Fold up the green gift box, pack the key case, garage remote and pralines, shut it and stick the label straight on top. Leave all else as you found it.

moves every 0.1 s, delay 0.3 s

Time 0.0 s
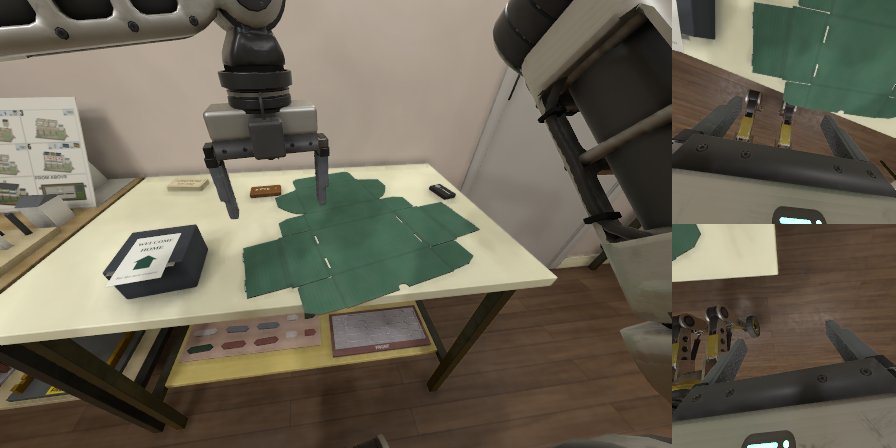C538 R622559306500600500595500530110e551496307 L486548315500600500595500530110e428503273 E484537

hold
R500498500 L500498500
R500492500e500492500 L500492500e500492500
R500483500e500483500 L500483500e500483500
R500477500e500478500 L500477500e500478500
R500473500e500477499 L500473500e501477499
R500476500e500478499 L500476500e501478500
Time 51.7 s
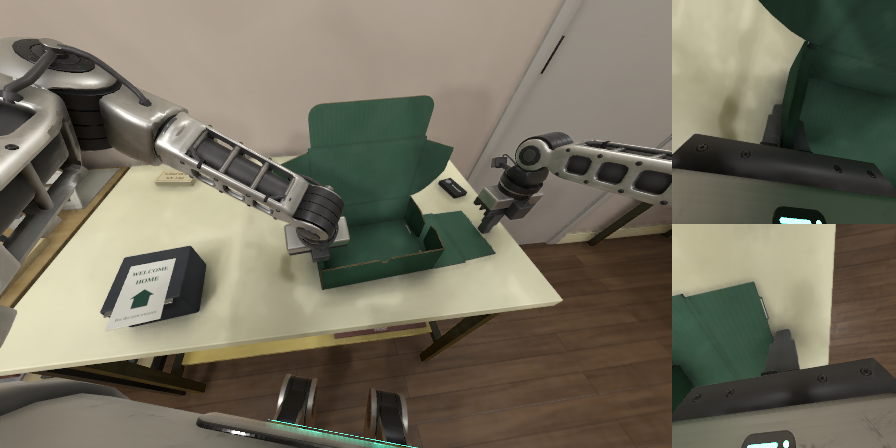C549 R597612339500600500598500522000e618537274 L495610322491592537597500523009e436526310 E508549

R495489500
R493482500
R489479499
R483477498
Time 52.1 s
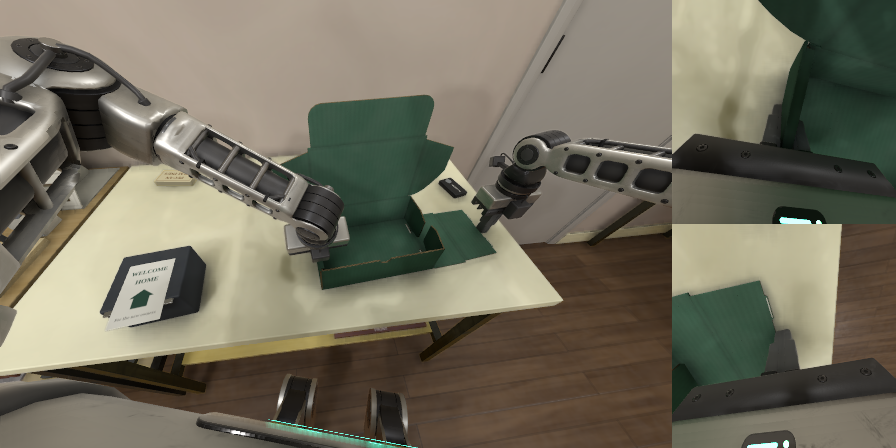C549 R596609339501600500598499521000e618536274 L494609321491592537597500523009e436526310 E508549

R481479497
R492490500
R507504503
R516517505
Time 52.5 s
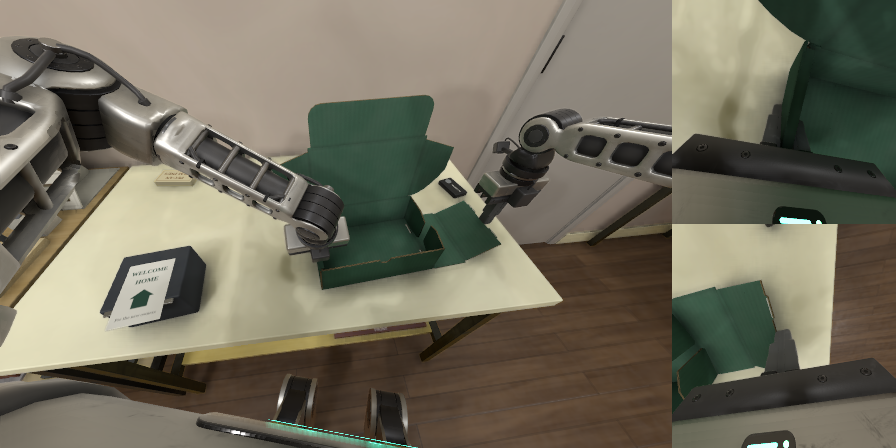C549 R591599338501600500598499522000e619532273 L495610322491592537597500523009e436526310 E508549

R516525505e500507499
R512528503
R507527502
R503518502
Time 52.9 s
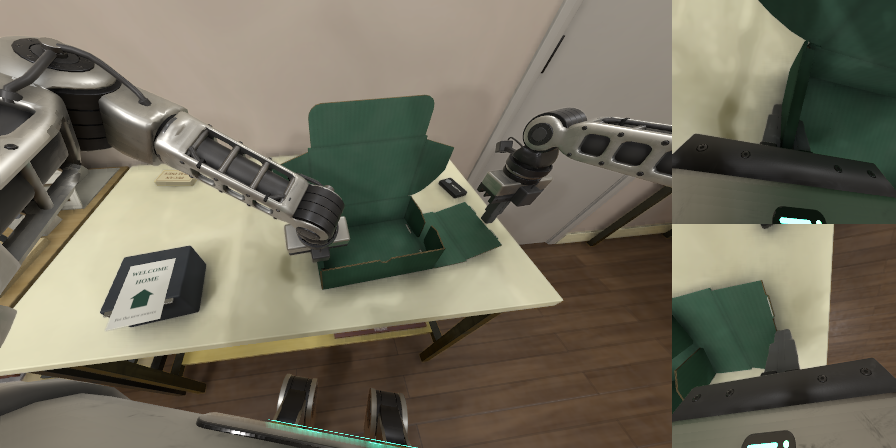C549 R597607339500600500598500522000e619534273 L495610321491592537597500523009e436526310 E508549

hold
hold
R494500500500501500500
R488498498
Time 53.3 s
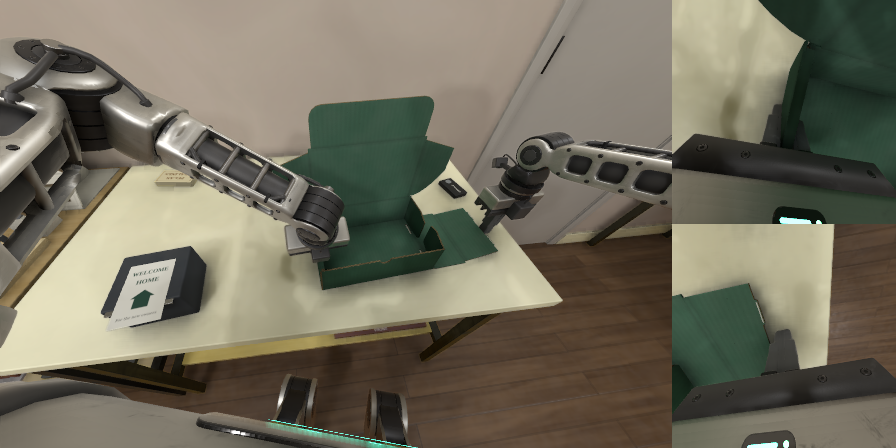C549 R598612340500600500598500522000e618537274 L495610322491592537597500523009e436526310 E508549

R489493499
R492488499
R490484499
R487482499
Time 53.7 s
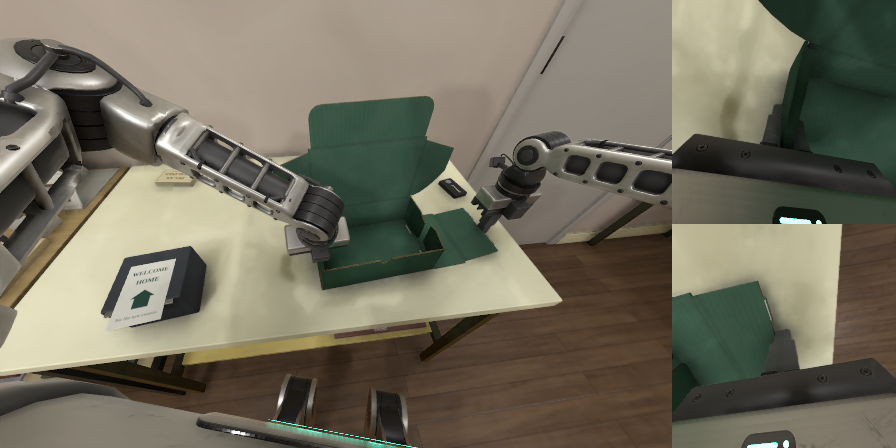C549 R595610339500600501598499521000e618536273 L494610321491592537597500523009e436526310 E508549

R484483498
R482486498
R481491498
R481493498499500501512e497494503
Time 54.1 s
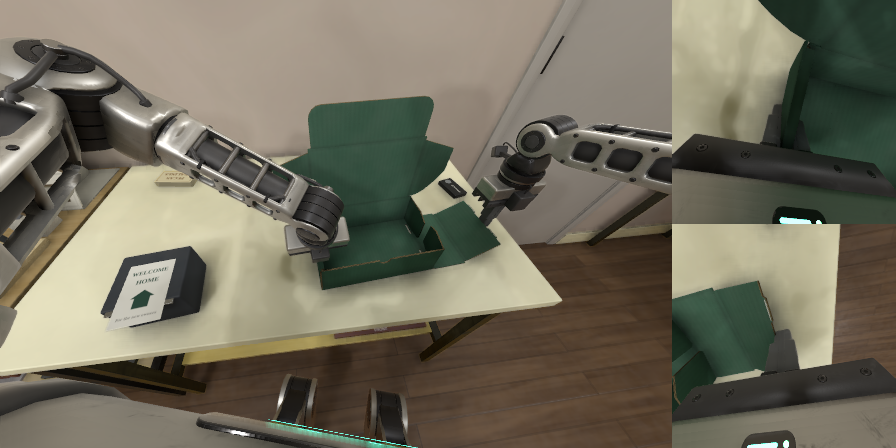C549 R592602338501600501598499521000e619533273 L494610322491592537597500523009e436526310 E508549

R481495498e497494503
R483494498499500501526e497495503
R485488499499500504500e500494499
R485484499499500508518
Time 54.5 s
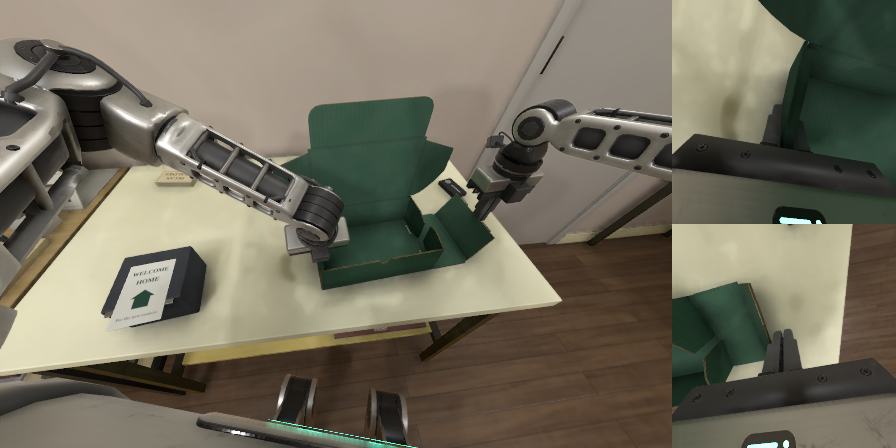C549 R585598337500600500598500521012e618530274 L495610322491592537597500523009e436526310 E508549

R483482499498500512500
R479484498497500515516
R475488497496500517500
R471493496496500517514
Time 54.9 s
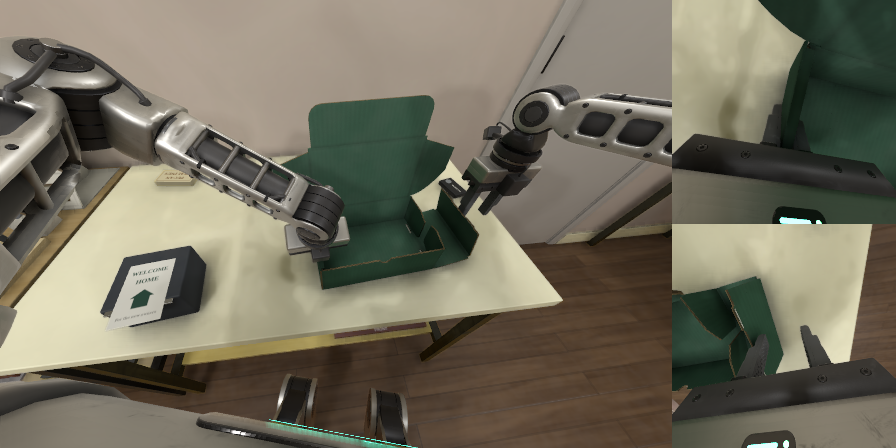C549 R577590335487599498597513521059e618528274 L495610322491592537597500523009e436526310 E508549

R469498495497500514500
R468503495498501512500
R467507495498500509500
R468510496498500506500e494505507
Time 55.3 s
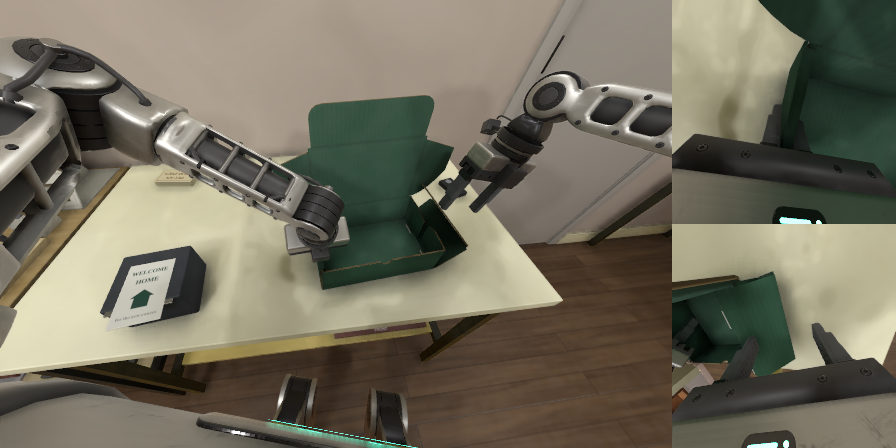C549 R567587333468594493592533520075e619531273 L495610322491592537597500523009e436526310 E508549

R471512496499500503500
R477514497
R484516498500500498500
R491516500500500496497
